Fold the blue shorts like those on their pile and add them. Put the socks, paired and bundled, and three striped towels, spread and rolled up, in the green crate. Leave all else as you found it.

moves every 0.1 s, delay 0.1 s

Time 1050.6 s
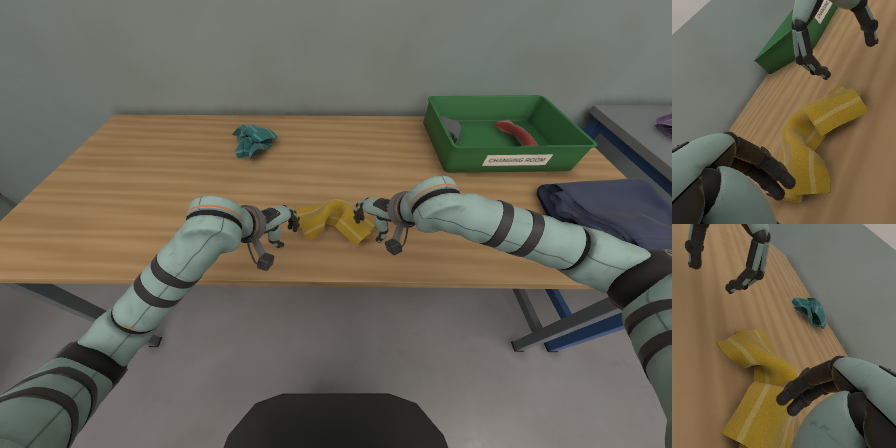C552 R517614339494600508438490578052t513507604i517571605m503572605e602577287 L471614334507599512451514414034t513484604i517438605m503437605e406608268 E500543

R500500497
hold
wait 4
R500499500
hold
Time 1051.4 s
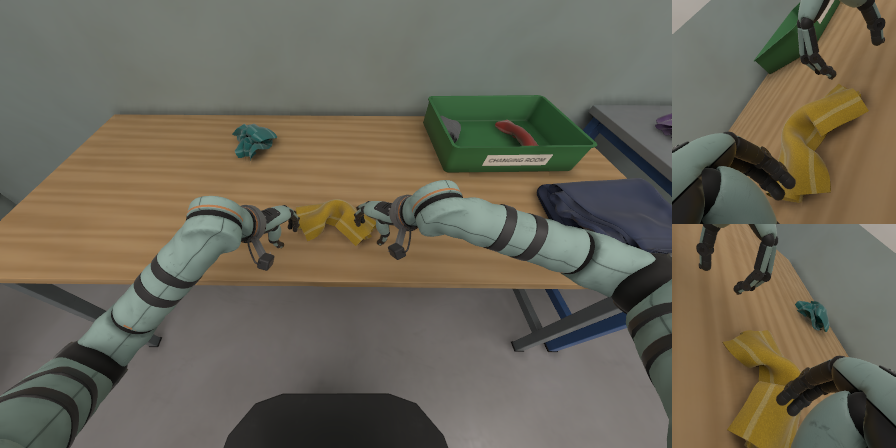C552 R518615337494599508436490576052t513507604i517571605m503572605e603578286 L472614334507599512451514414034t513484604i517438605m503437605e406608267 E500543

hold
hold
L503500503499503500500t500498500i500501500m500501500
L507502508499507501500t501493499i500504499m500503499
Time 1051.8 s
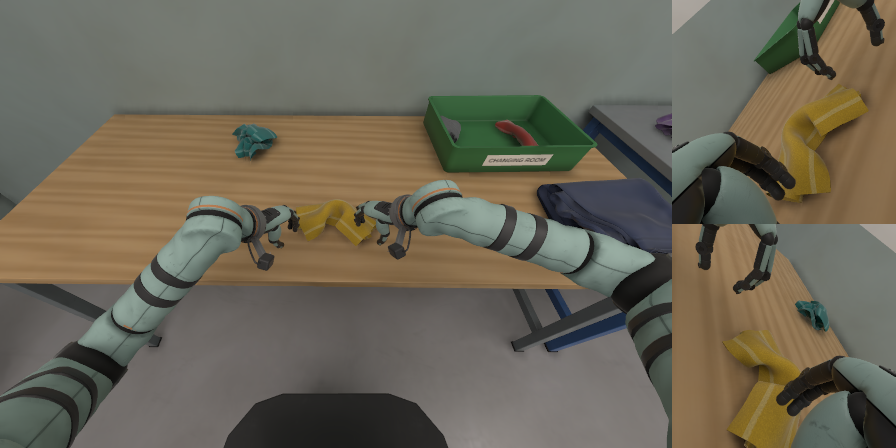C552 R518615337494599508436490576052t513507604i517571605m503572605e603578286 L472614334507599512450514414034t513484604i517438605m503437605e406608268 E500543

L510505512498509502500t500498500i500501500m500501500
L512507515498511501500t500494499i500504499m500503499
L513509516498513501500t500501500i500500501m500501500
L513510515498513502500t500497500i500502500
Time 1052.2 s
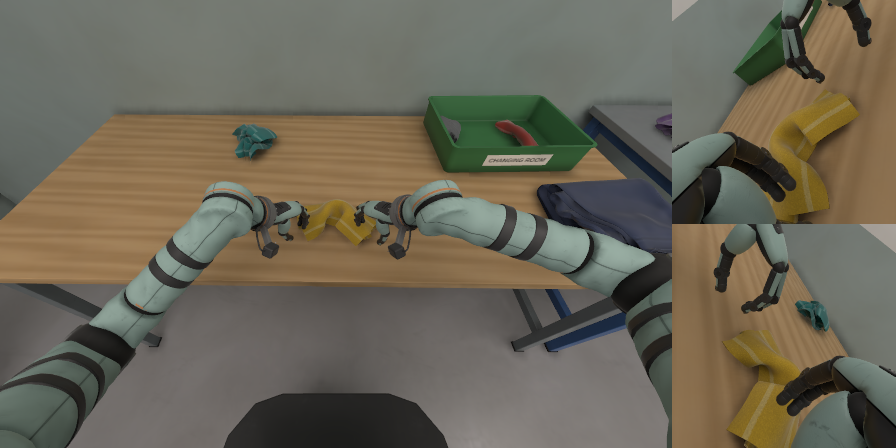C552 R518615337494599508436490576052t513507604i517571605m503572605e603578286 L476618340506600508437510423026t513479604i517441605m503440605e408606273 E500543

L512511514498513502500t500502501i500499501
L512512513497513502500
L511513512498513503500
L511513511498512503500
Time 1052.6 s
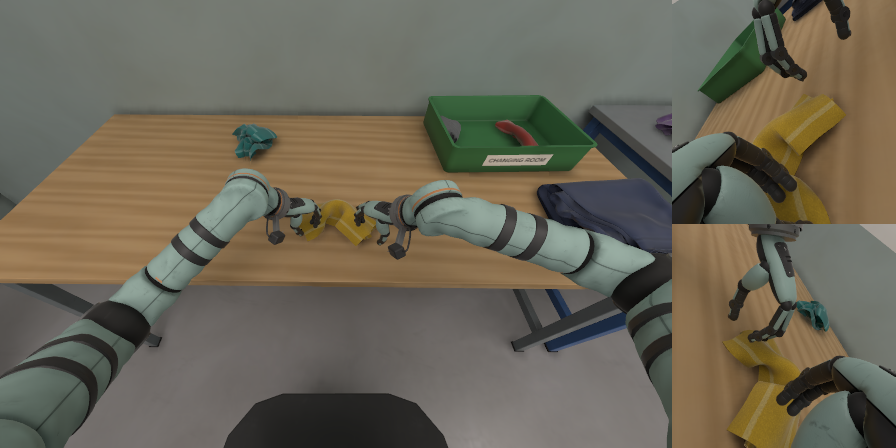C552 R518615337494599508436490576052t513507604i517571605m503572605e603578286 L482624346503600502423504437027t513480605i517440606m503440605e413602280 E500543

L508511508499509502500t500501500
L505507505499507501500
L502503501
hold
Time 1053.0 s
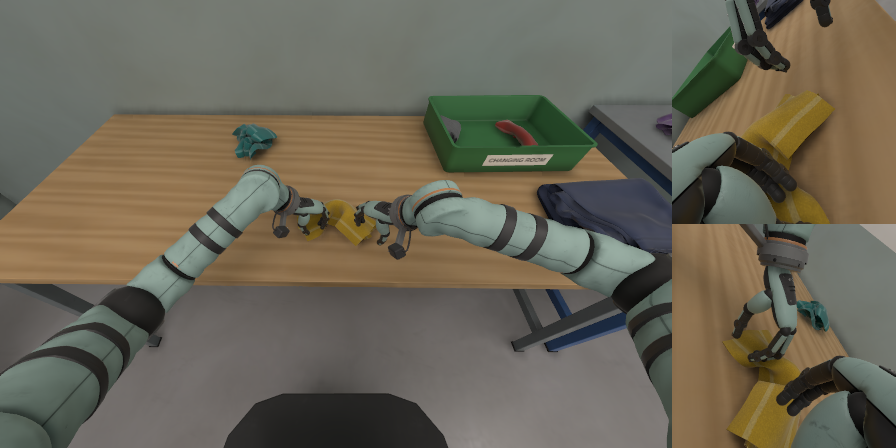C552 R518615337494599508436490576052t513507604i517571605m503572605e603578285 L485628349501600500415500447028t513481605i517440606m503440605e418600284 E500543

hold
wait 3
L499499500
hold
hold
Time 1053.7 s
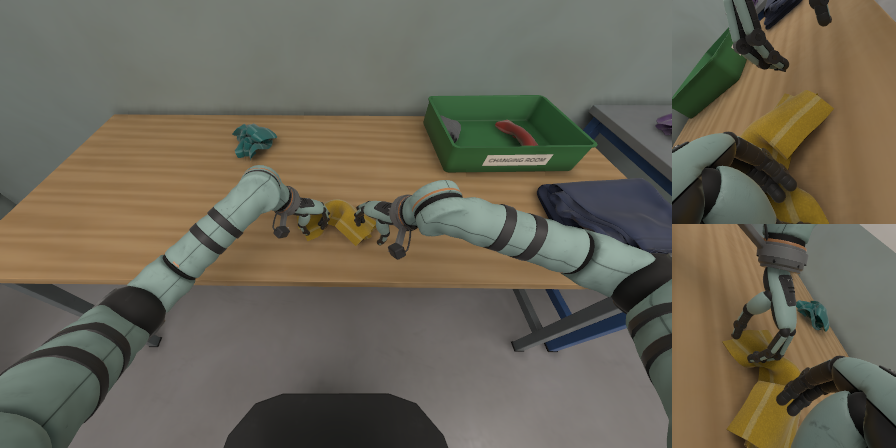C552 R518615337494599508436490576052t513507604i517571605m503572605e603578285 L485629350501600500415500447029t513481605i517440606m503440605e418600284 E500543

hold
L500501499
L500505499501500501500
L500506499
L500504499
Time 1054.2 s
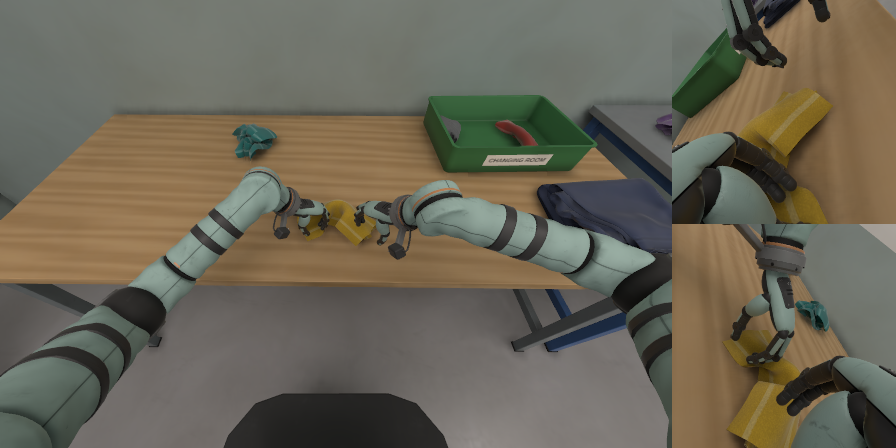C552 R518615337494599508436490576052t513507604i517571605m503572605e603578285 L485630350500600500415500447029t513481605i517440606m503440605e418600284 E500543

L500502498
hold
L500498499
L500499499
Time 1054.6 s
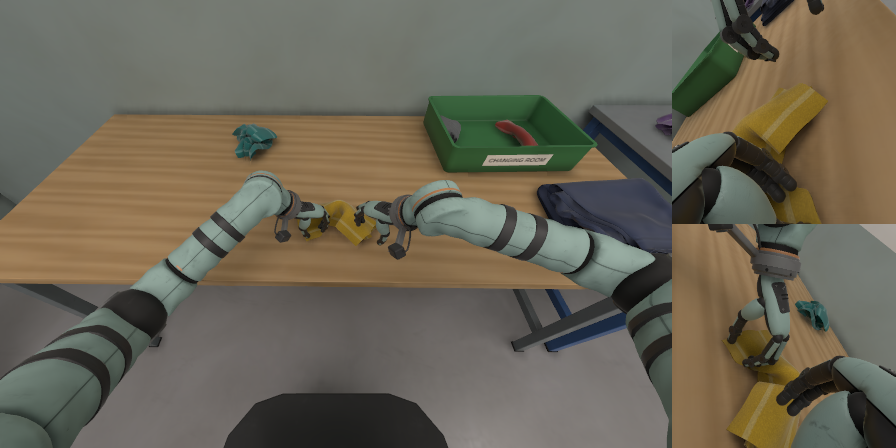C552 R518615337494599508436490576052t513507604i517571605m503572605e603578285 L485632350500600500415500447029t513481605i517440606m503440605e419601283 E500543

hold
L499500499
hold
hold
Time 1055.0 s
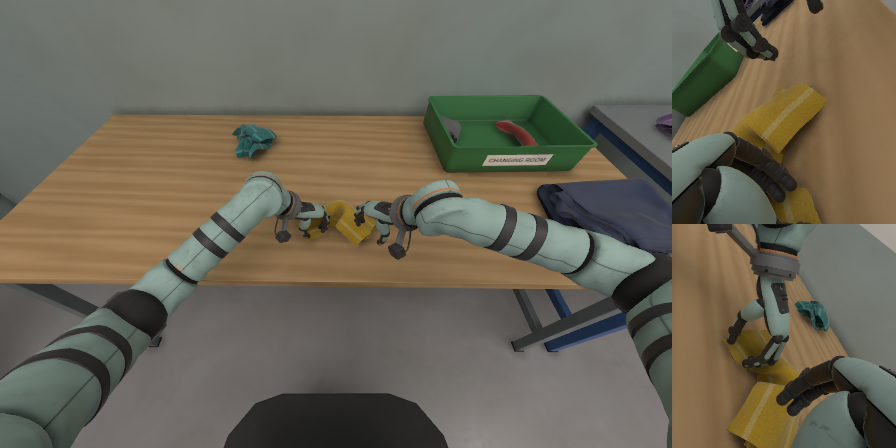C552 R518615337494599508436490576052t513507604i517571605m503572605e603578286 L485632350500600500415500447028t513481605i517440606m503440605e419601283 E500543

hold
L500499499
L500500499
Lm501501501
L500500499
hold
L499501499
Li501500499
Lm500499500
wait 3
Lt500494500i500503501m499504501
hold
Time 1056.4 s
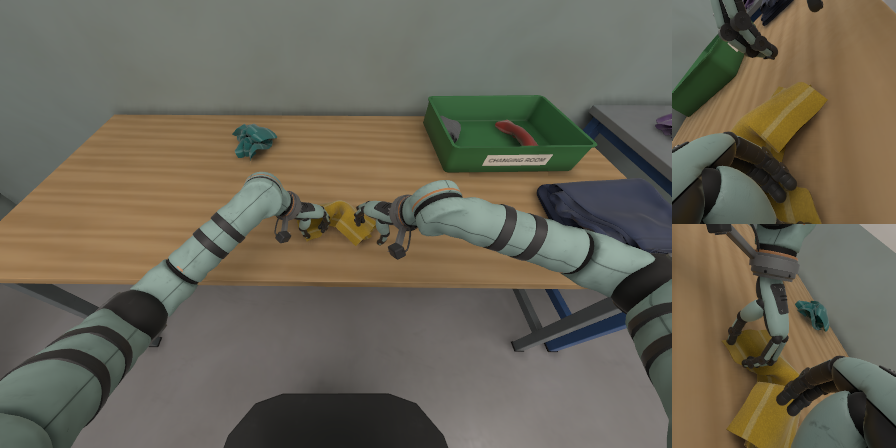C552 R518615337494599508436489576052t513507604i517571605m503572605e603578286 L485632350500600501415500447028t513481605i518440605m504441605e419601283 E500543

L500501499i499503500m500505500
Lt500495500i500505500m500506500
Lt500495500i500505500m500506500
Lt500495500m500505500
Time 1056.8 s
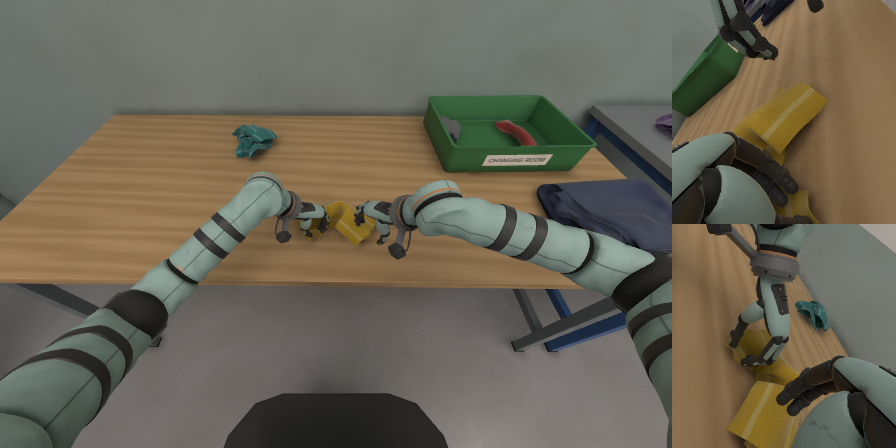C552 R518615337493599508436489576052t513507604i517571605m503572605e603578286 L485632350500600501415500447018t513475605i518444605m503445605e419601284 E500543

Lt500494500i500505500m500505500
Lt500494500i500506500m500505500
Lt500493500i500506500m500505500
Lt501492499i500507499m500506500
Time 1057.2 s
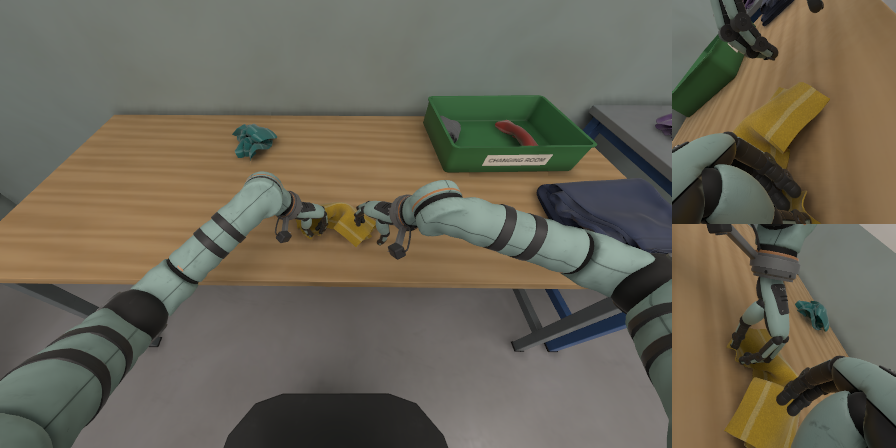C552 R518615337494599508436489576052t513507604i517571605m503572605e603578286 L485632350500600501415500447011t512472605i518448606m503450605e419601284 E500543

Lt501490499i500503499m500506500
Lt501491499m500506500
Lt501493499m500506500
Lt501493498i499504499m500502499
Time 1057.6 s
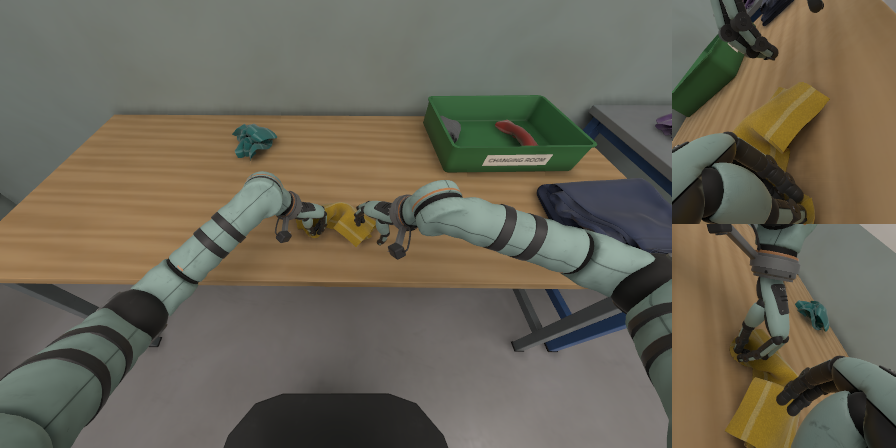C552 R518615337493599508436489576052t513507604i517571605m503572605e603578286 L485632350500600501415500447000t512464605i518452605m503457606e419601284 E500543

Lt502484494i499511497m501506497
Lt503476489i499517494m501508495
Lt503475488i499517493m501509495
hold
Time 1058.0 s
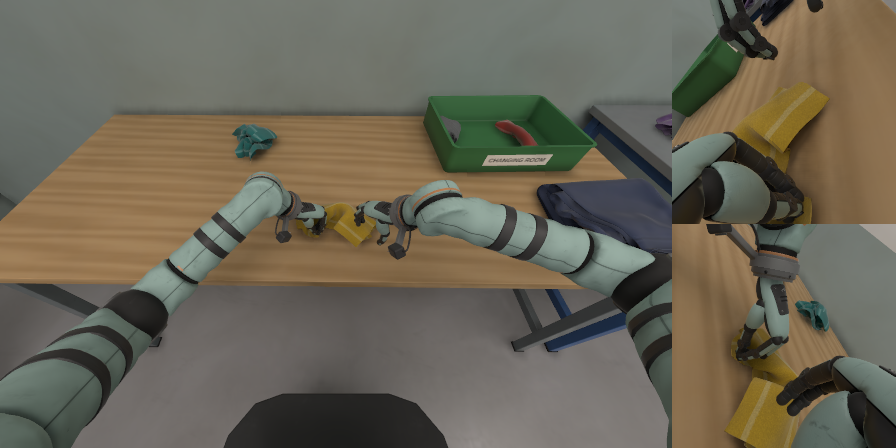C552 R518615337493599508436489576052t513507604i517571605m503572605e603578286 L485632350500600501415500447000t513460604i518455605m504460605e419601284 E500543

hold
hold
Li500518492
hold
hold
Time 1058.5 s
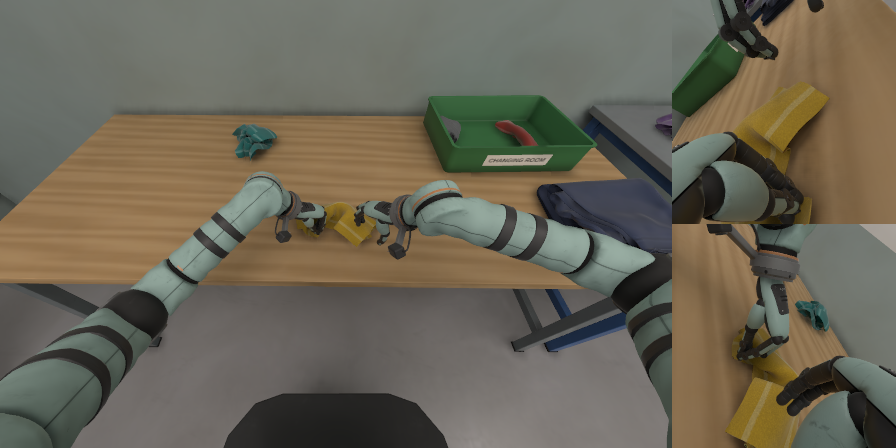C552 R518615337494599508436490576052t513507604i517571605m503572605e603578286 L485632350500600501415500447000t512457603i517455606m503462604e419601284 E500543

hold
hold
hold
hold
